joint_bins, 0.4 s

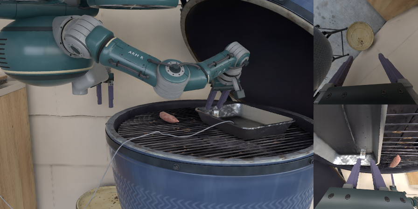R joints 43 49 -16 70 84 -90 -62, 432 -293 899, 31 55 -78, -88 48 -2, 29. L joints 57 51 -59 93 70 -95 36, 362 259 826, 0 0 -100, 0 100 0, 80. Torso joints 506. Camera -412 -945 1142, 65 72 -22, 74 -67 0

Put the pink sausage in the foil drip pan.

94 137 134 218 140 125 175 165 128 128 128 128 128 128 128 255 128
